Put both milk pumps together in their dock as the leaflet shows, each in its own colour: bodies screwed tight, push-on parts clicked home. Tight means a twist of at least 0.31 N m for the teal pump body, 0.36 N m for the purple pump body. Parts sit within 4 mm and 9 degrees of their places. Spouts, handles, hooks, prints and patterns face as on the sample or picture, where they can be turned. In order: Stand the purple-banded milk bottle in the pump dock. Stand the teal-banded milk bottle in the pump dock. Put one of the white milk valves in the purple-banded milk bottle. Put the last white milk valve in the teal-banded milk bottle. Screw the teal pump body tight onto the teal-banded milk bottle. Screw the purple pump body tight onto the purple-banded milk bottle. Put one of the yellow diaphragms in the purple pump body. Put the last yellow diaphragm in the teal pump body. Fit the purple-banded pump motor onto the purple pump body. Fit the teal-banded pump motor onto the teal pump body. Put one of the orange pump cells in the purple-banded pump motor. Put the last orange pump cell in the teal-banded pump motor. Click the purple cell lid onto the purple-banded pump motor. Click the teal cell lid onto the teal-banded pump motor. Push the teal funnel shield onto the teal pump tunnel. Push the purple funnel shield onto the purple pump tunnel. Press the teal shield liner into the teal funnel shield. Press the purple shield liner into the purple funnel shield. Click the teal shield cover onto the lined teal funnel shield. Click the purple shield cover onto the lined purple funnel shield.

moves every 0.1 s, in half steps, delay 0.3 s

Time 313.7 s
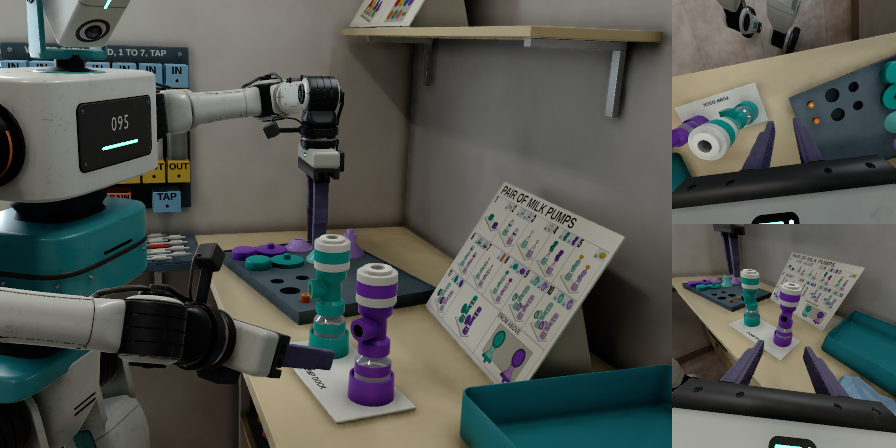C514 R492595462550541576584500445073e389550388 L492591570500600500473500596034e464531637

L487578548500494500500
L492568529
L497548512
L500526503
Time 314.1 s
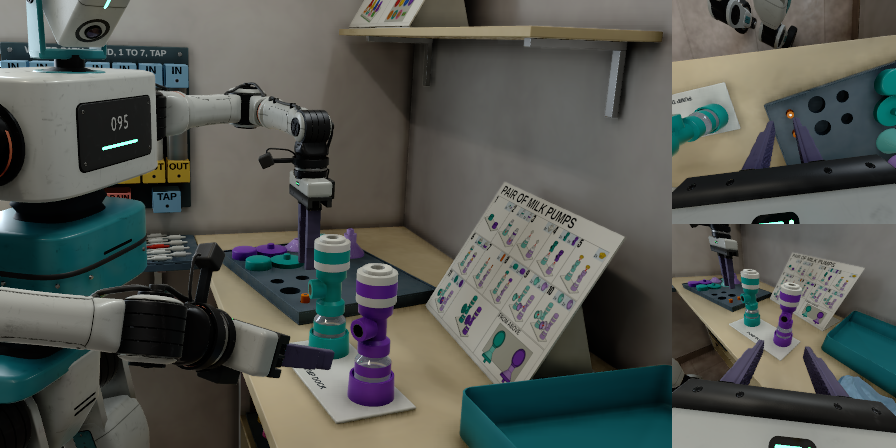C514 R492595462550541576584500445073e389550388 L488608585500600500466500594034e450536648

hold
hold
L500500500
hold
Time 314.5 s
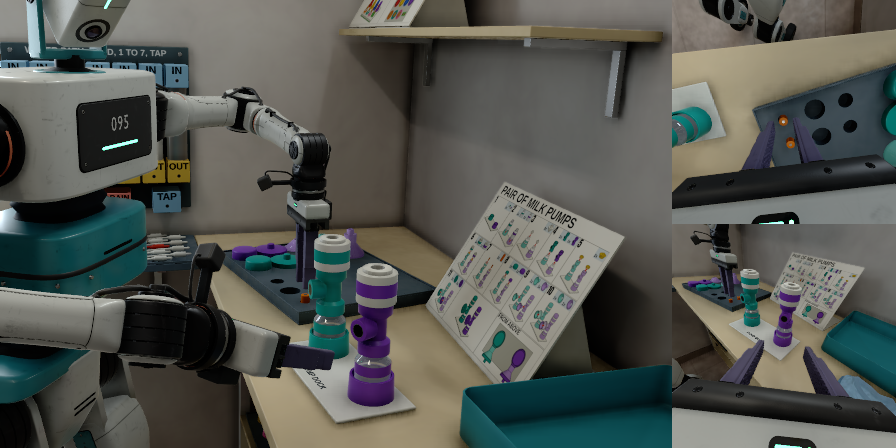C514 R492595462550541576584500445073e389550388 L487617587500600500466500594034e446538649

L500506500
L500520500
L502532499
L502534499
L500526500
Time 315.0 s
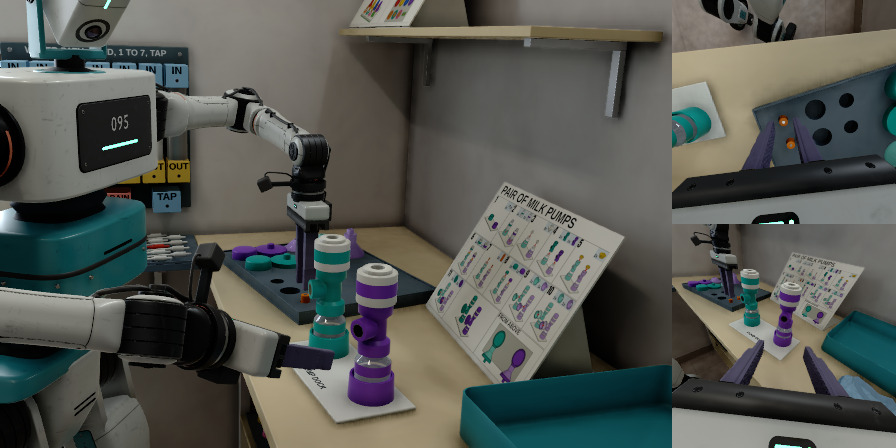C514 R492595462550541576584500445073e389550388 L487618587500600500466500594034e446538649

L500512500
hold
L500500500500500500476
hold
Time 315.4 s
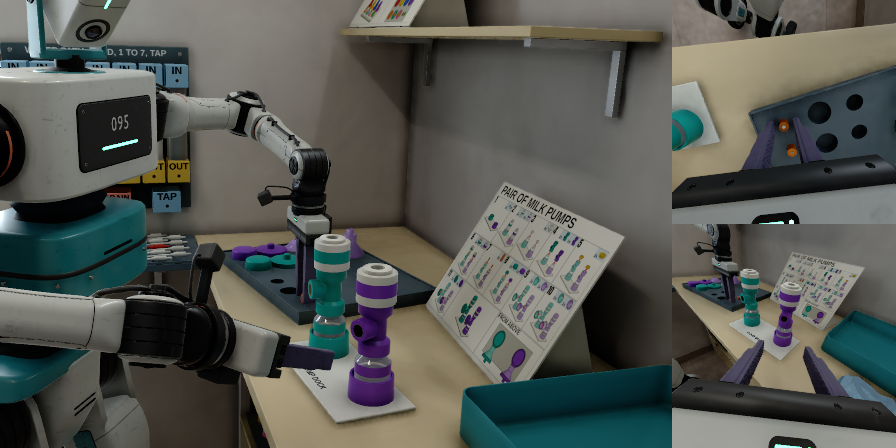C514 R492595462550541576584500445073e389550388 L487624587500600500466500594034e448540649

hold
hold
hold
hold
hold
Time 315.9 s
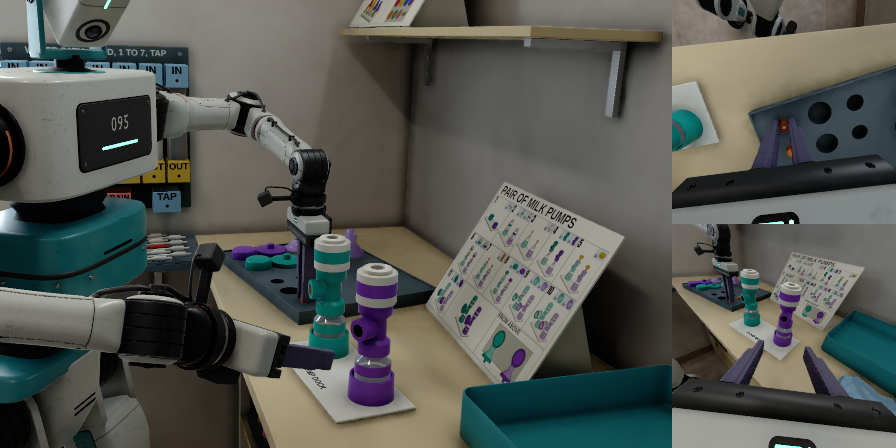C514 R492595462550541576584500445073e389550388 L487624587500600500466500594017e448540649

hold
L500478500
L500454500
L500428500
L500408500
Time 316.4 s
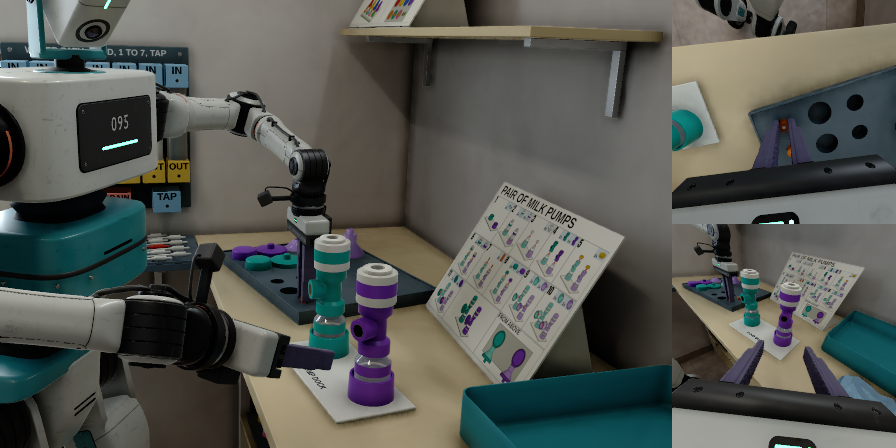C514 R492595462550541576584500445073e389550388 L487624587499600500466500594016e448540649

L500396500
L500392497
L503394488
Re500502500 L507398474e538470478
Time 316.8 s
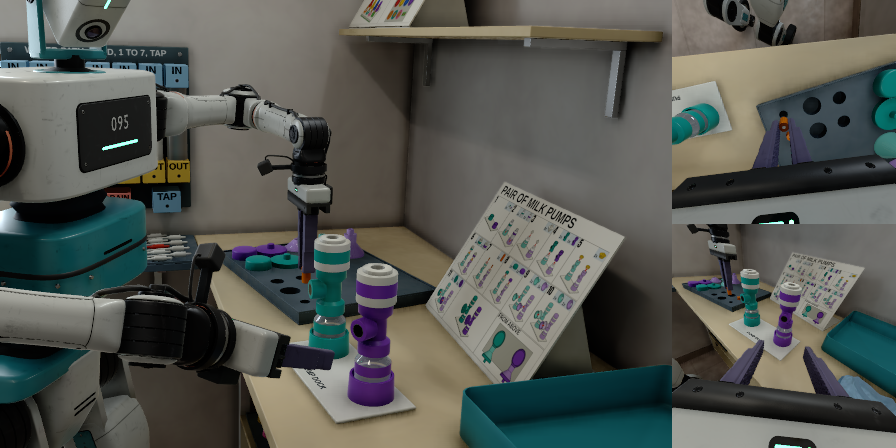C514 R492595462550541576584500445073e389550388 L487606587500600500465500594016e446537650

L517406454
L523418436
L528440419
L531456407
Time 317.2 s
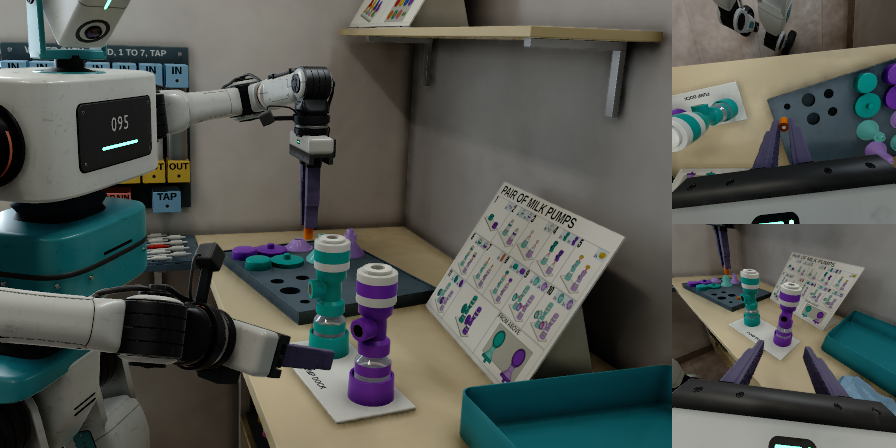C514 R492595462550541576584500445073e389550388 L489583583500600500466500594016e450532648

L535470402
L537478398
L535482396e551460412
L535484399e539452411
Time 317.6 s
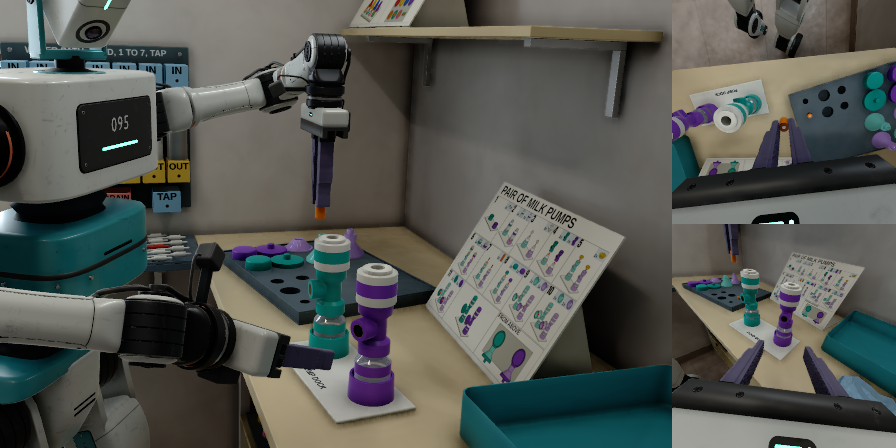C514 R492595462550541576584500445073e389550388 L495571565499600501466499594016e466525633

L536482400e536466406
L538484399e532478401
L537484398
L537484398
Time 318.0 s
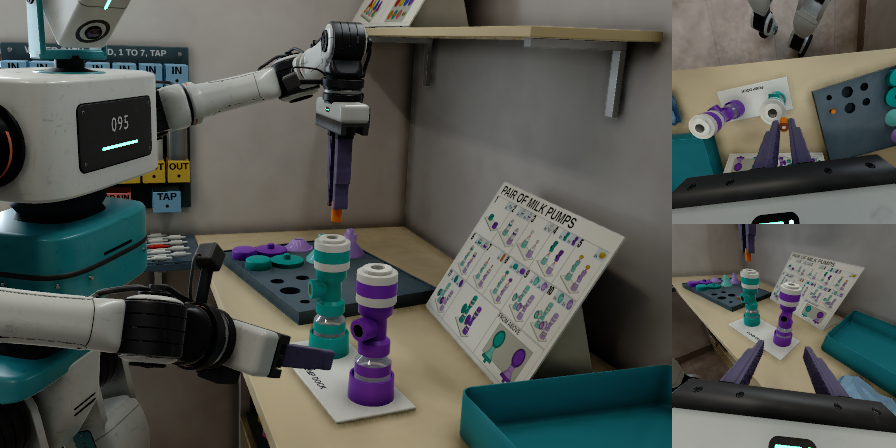C514 R492595462550541576584500445073e389550388 L503566542499600501466499594016e478518613

L538482399
L536486400
L534504407
L530524421
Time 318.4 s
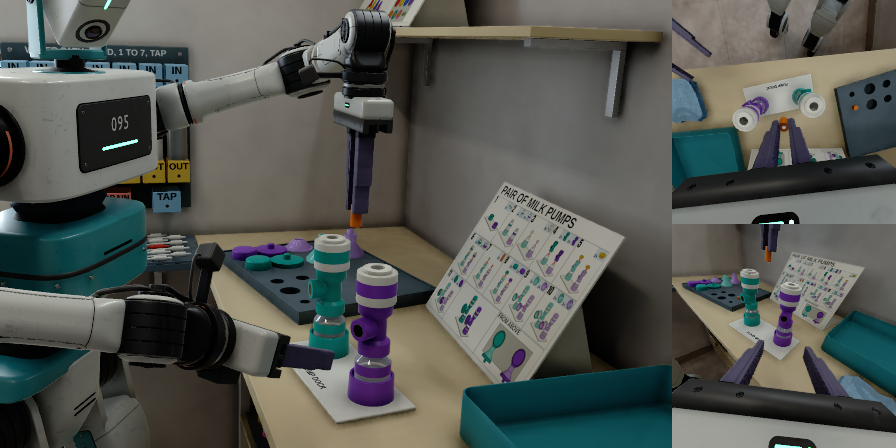C514 R492595462550541576584500445073e389550388 L510563520499600501466499594016e484514590

L521538453e496512450
L511538481
L505524496
hold
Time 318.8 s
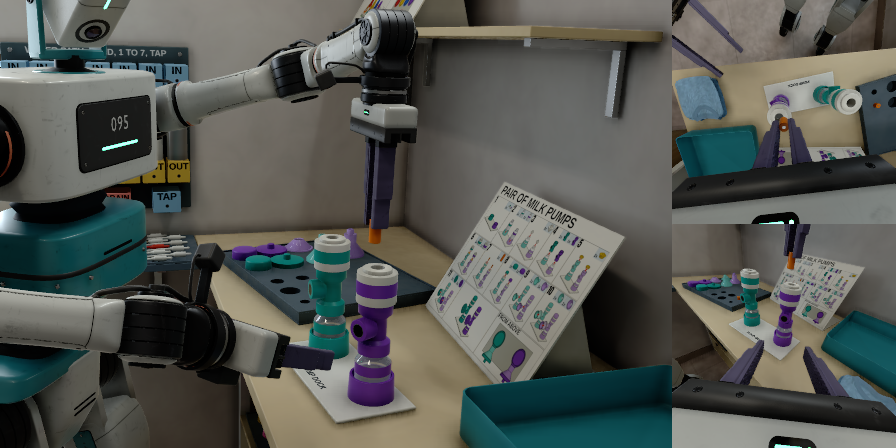C514 R492595462550541576584500445073e389550388 L516565501499600501466499594016e483514566

hold
L501500502
hold
hold
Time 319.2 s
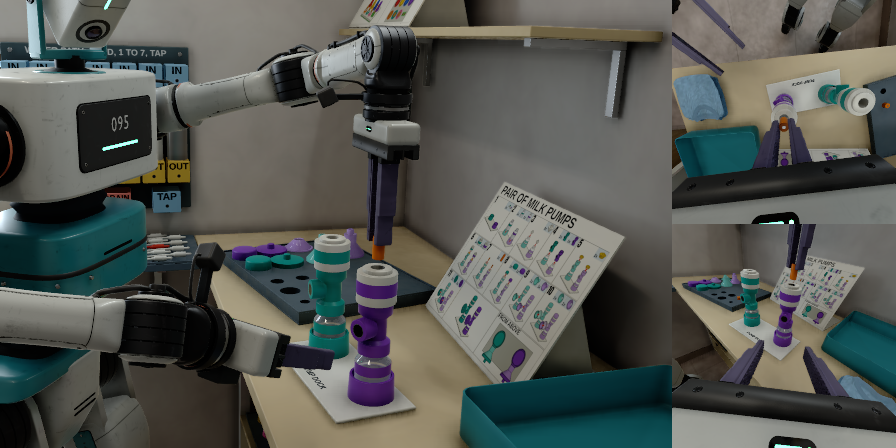C514 R492595462550541576584500445073e389550388 L517569499500600500466500594016e483516565

L500512500
L500524500
L501530502
L501530502
L500530500
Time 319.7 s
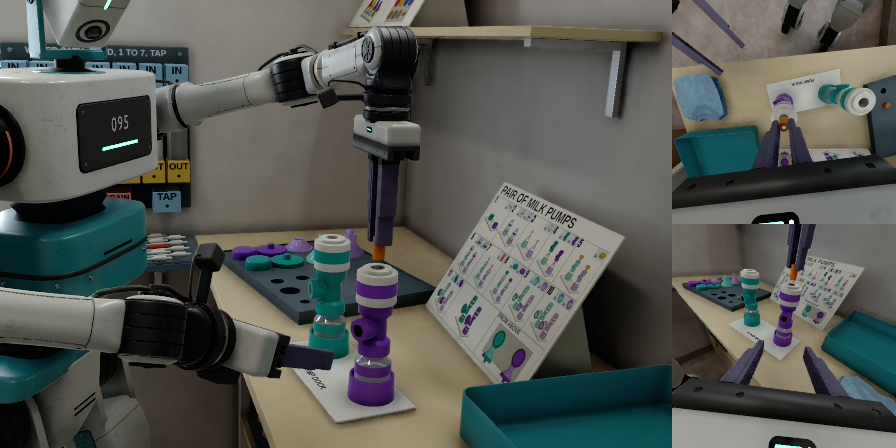C514 R492595462550541576584500445073e389550388 L517570499500600500466500594016e484516565

L500526500
L500516500
hold
hold
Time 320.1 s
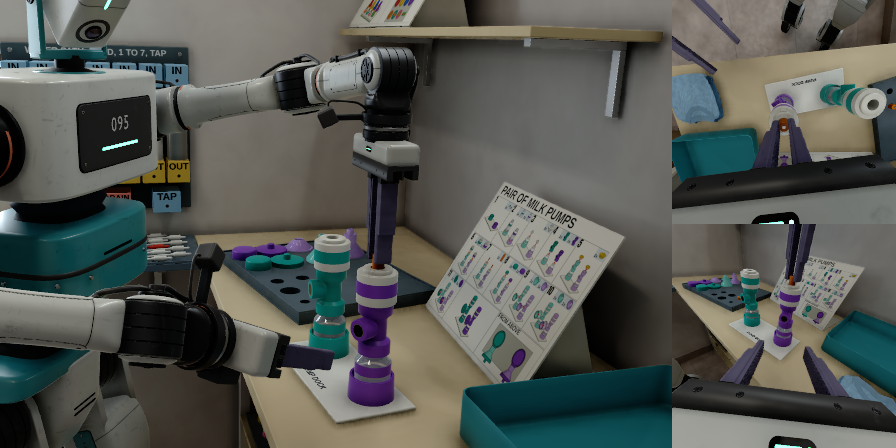C514 R492595462550541576584500445073e389550388 L517577500500600500466500594016e485520566

L500502500501500502514
hold
hold
hold
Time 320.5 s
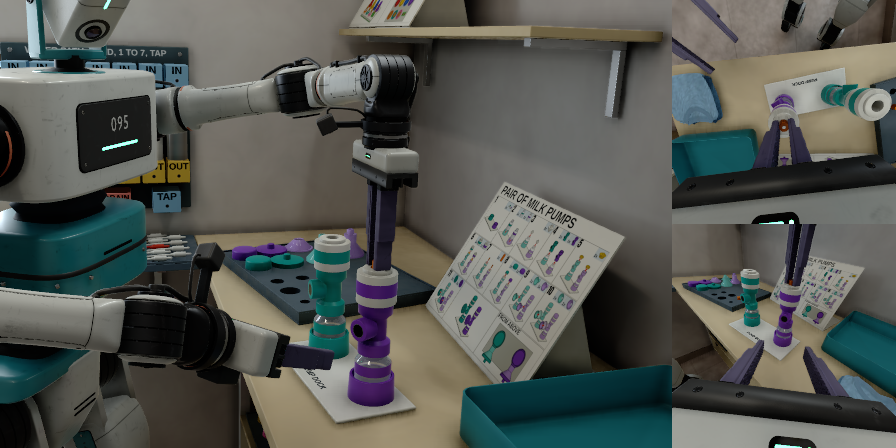C514 R492595462550541576584500445073e389550388 L517578500500600500466500594016e485521566

hold
hold
L500492500
L500474500
L498450507500498500504
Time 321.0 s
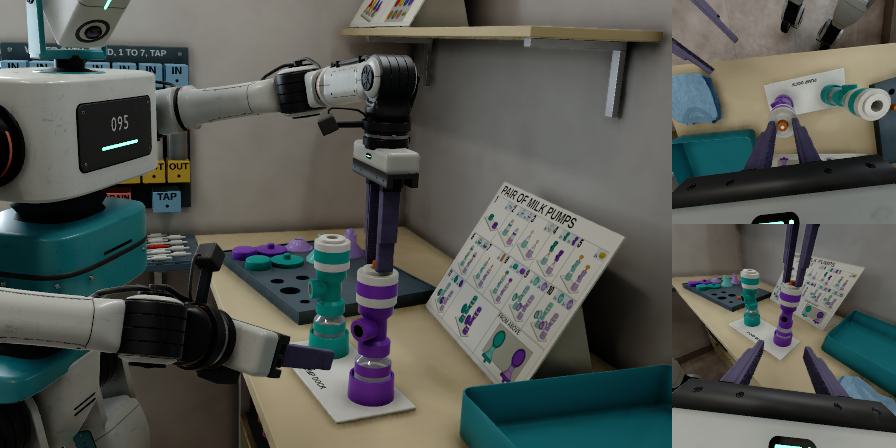C514 R492595462550541576584500445073e389550388 L517578500499600501466499594030e485521566

L494430522e492460516
L491440547500498500500
L486476577500496500500
L483508595500494500500
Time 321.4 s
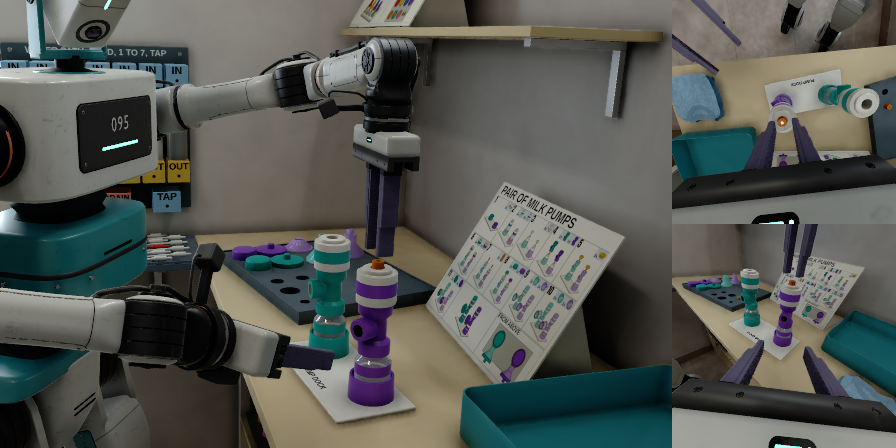C514 R492595462550541576584500445073e389550388 L517571501499600501465499594030e484518566

L481522599500492500500e500512610
L480528597500492500500e491512606
L478530596501494502500
L480532597501494502500
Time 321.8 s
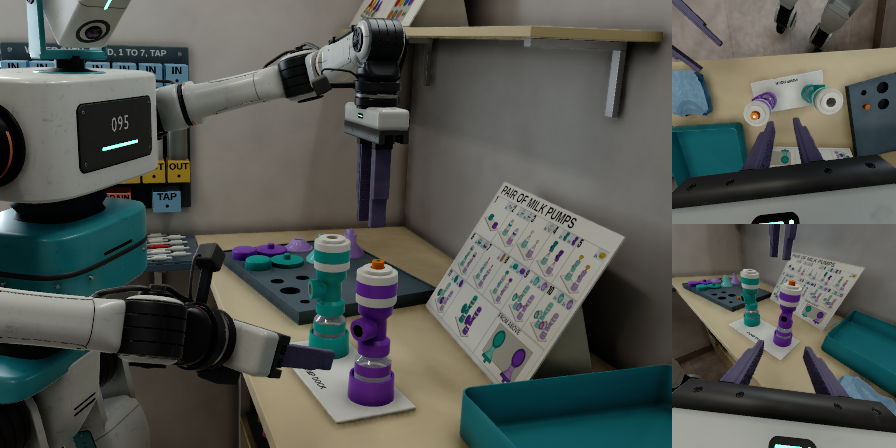C514 R492595462550541576584500445073e389550388 L514567518500600500462500592034e485515582

L480532597501494502500
L480530597501494502500
L480530597501494502500e460520585
L481530596501494502500e453518583
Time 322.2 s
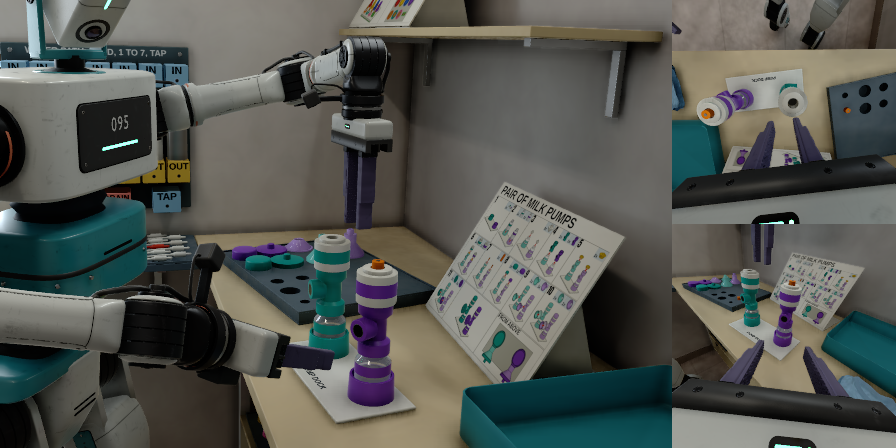C514 R492595462550541576584500445073e389550388 L510573539501600500457500590034e482519605

L481530596501494502500e450518575
L480530597501494502500
L481530596500494500500
L480538592500494500500
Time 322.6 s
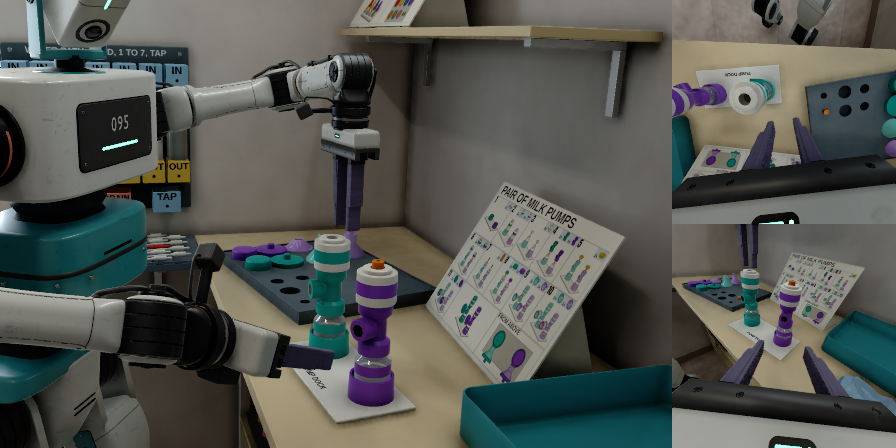C514 R492595462550541576584500445073e389550388 L506580561500600500453500588034e473524625

L483550585503494500500
L486564572503496500500
L488580560501496502500
L492588542
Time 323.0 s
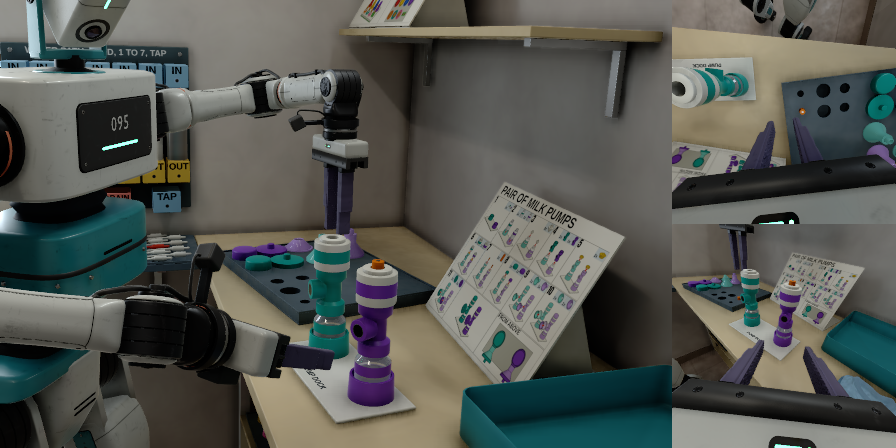C514 R492595462550541576584500445073e389550388 L501588582500600500449500586034e459529641

L496588524
L497576510
L500556503
L502532499
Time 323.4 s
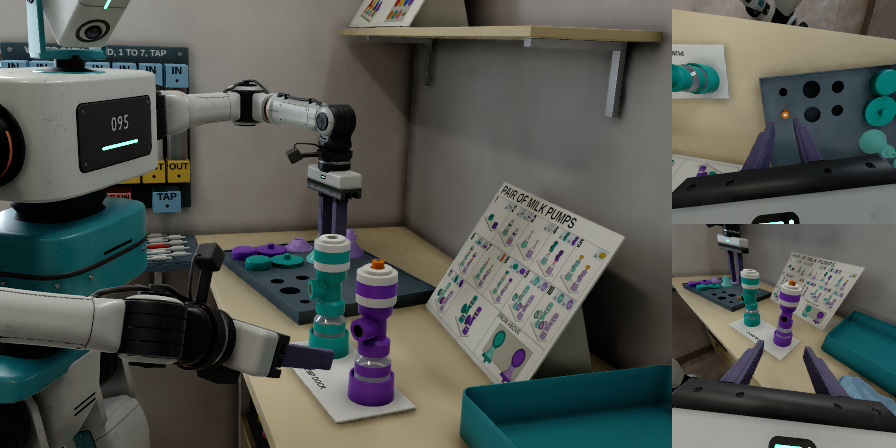C514 R492595462550541576584500445073e389550388 L499606593499600500447499585034e449535648

L500512500
hold
hold
hold
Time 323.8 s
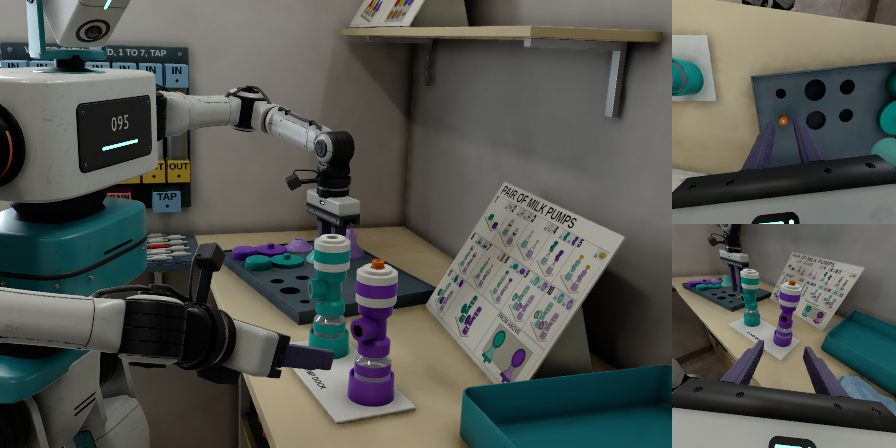C514 R492595462550541576584500445073e389550388 L499617594500600501447499585034e449537648

L502516499
L502532499499500498500
L502536499e506498498
L500530500e506500495
L500516500
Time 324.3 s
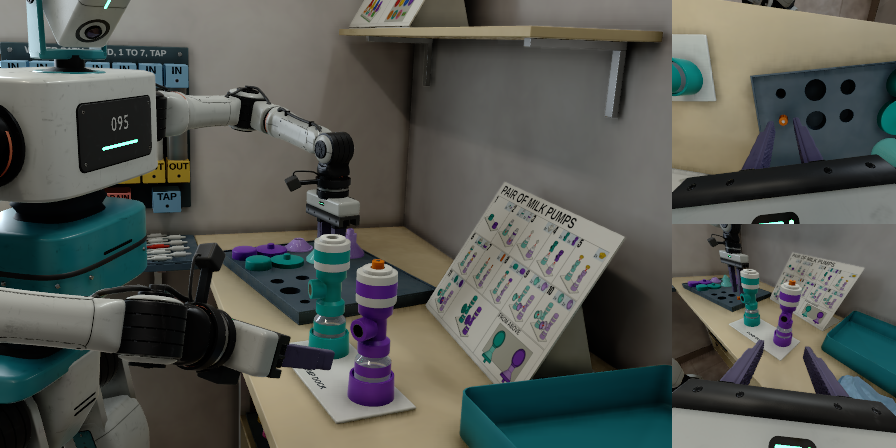C514 R492595462550541576584500445073e389550388 L499618594500600501447499585034e449538648

hold
hold
L500500500500500500476
hold
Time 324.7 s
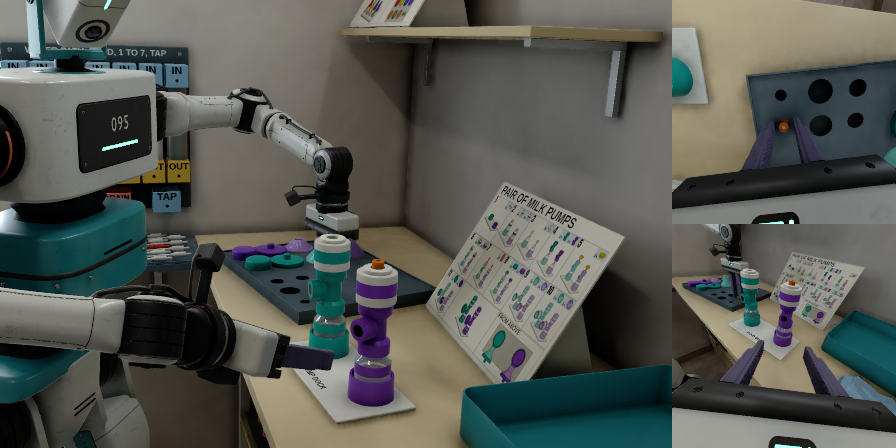C514 R492595462550541576584500445073e389550388 L499624594500600500447500585034e450538648

hold
hold
hold
hold
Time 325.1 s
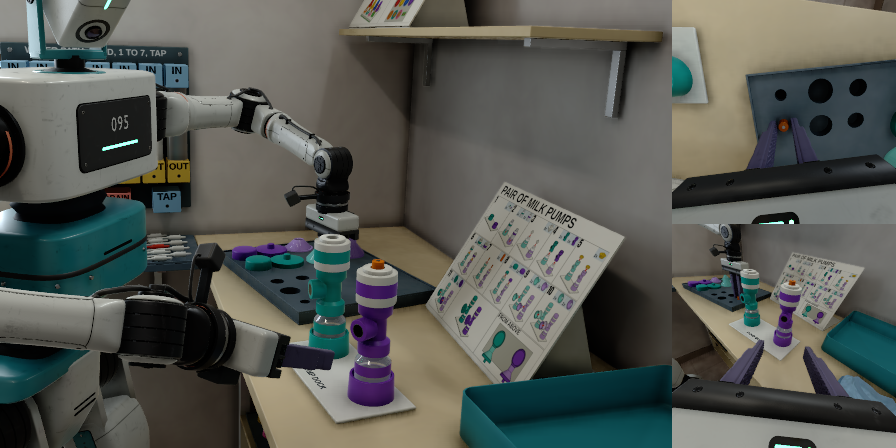C514 R492595462550541576584500445073e389550388 L499624594500600500447500585018e450538648

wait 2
L500480500
L500456497
L501430489500502500500
L501412479500506500500
L501410459500512500500
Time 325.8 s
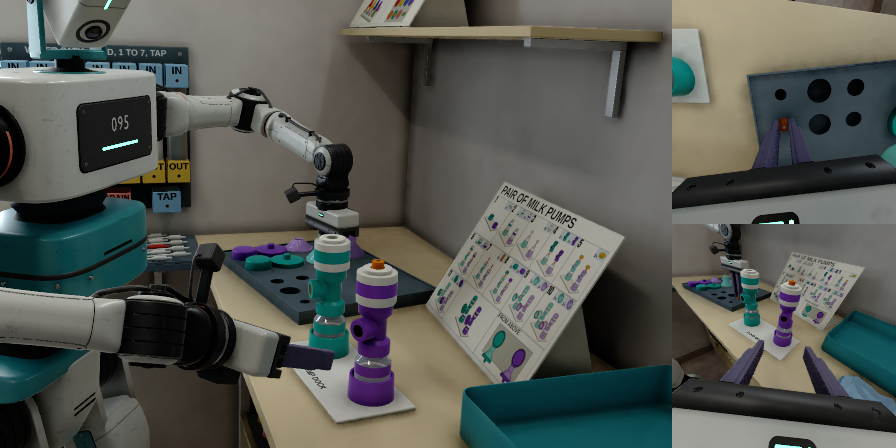C514 R492595462550541576584500445073e389550388 L499621594500600500447500585017e449538648

L500416439501516502500
L502424425501520502500e554474462
L503428419500522500500e557470456
L503428419500522500500e558468447
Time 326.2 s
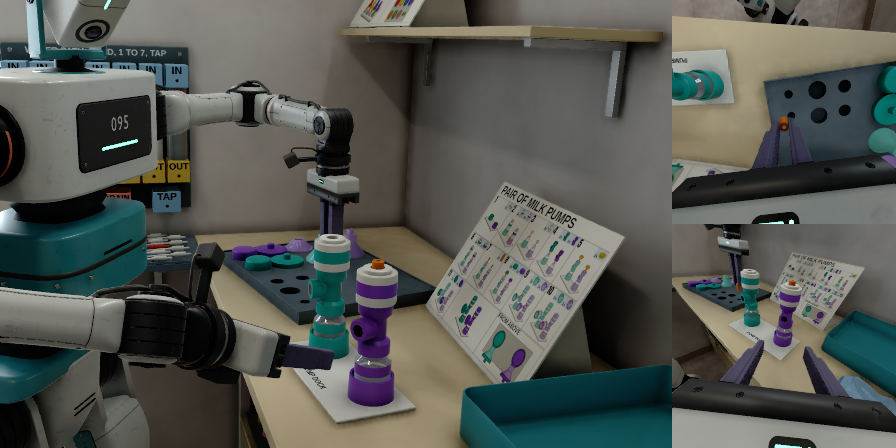C514 R492595462550541576584500445073e389550388 L499603587501600500452501588017e451535647

L503430419498522501500e556466441
L503430419498522501500
L501430420500522500500
L501428420500522500500
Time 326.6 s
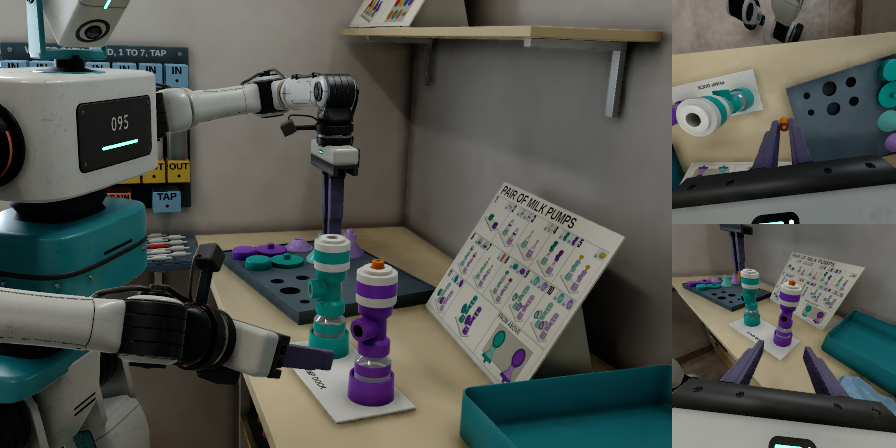C514 R492595462550541576584500445073e389550388 L500586569501600501467500595017e463529637

L503432419500520500500
L503448419500520500500
L502468425499520498500e525474435
L501502453499514498500e515490460
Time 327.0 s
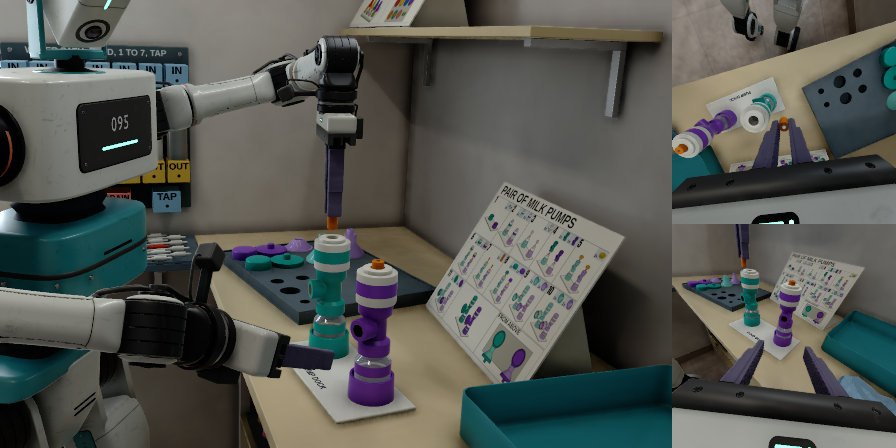C514 R492595462550541576584500445073e389550388 L500570552500600501484499599017e474521622

L501526482e507508489
L502522496e503510500
L502508499498500501500e500504503
hold
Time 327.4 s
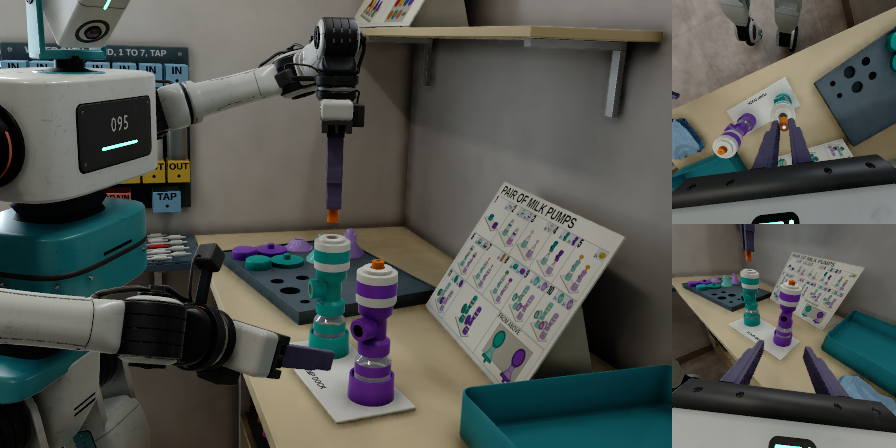C514 R492595462550541576584500445073e389550388 L500567538501600501496499600017e480516609

hold
L500512503
L500524503
L500530500499500498500
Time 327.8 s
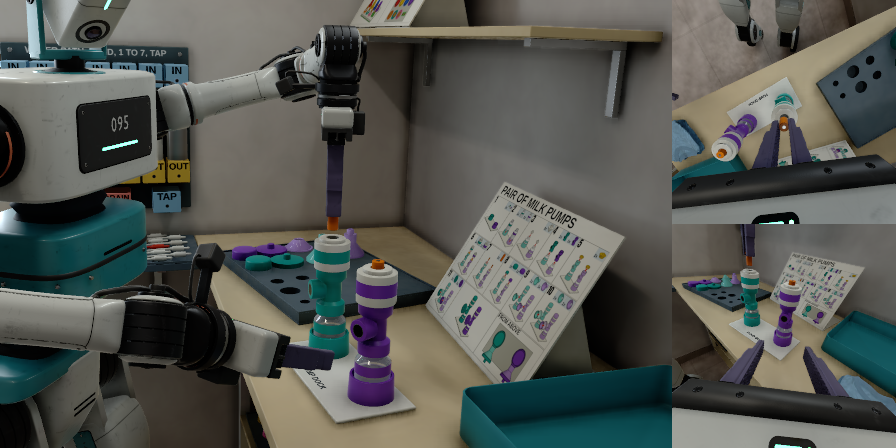C514 R492595462550541576584500445073e389550388 L500568538500600500496500600017e480517609

L499532498
L500532500
L500526500
L500516500
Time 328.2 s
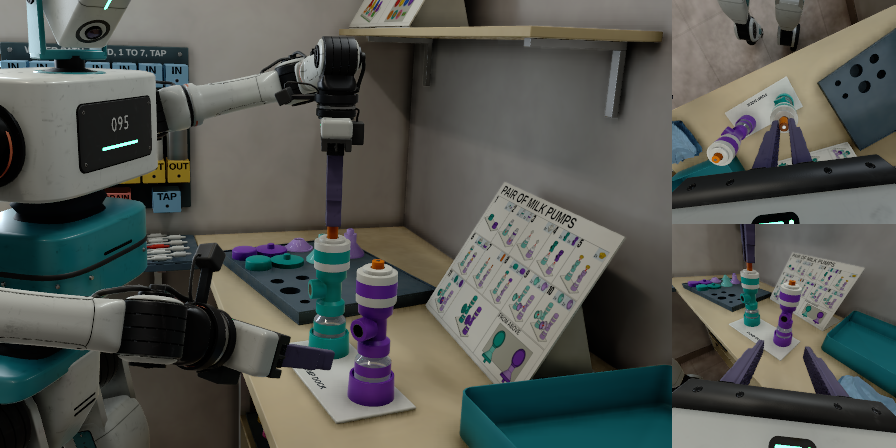C514 R492595462550541576584500445073e389550388 L500574538501600500496500600017e480519610

hold
L500502500
hold
L500500500
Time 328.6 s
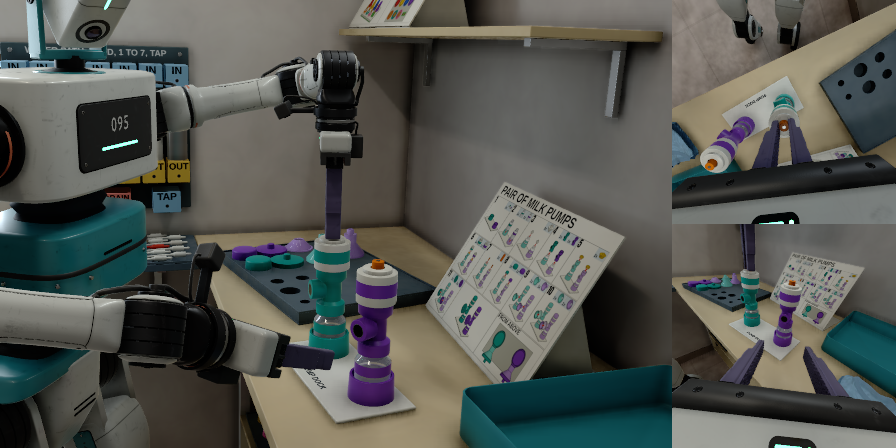C514 R492595462550541576584500445073e389550388 L500578538501600500496500600017e481522610

hold
hold
hold
L500500500500500500514
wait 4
L500486500
L498466504500500500540
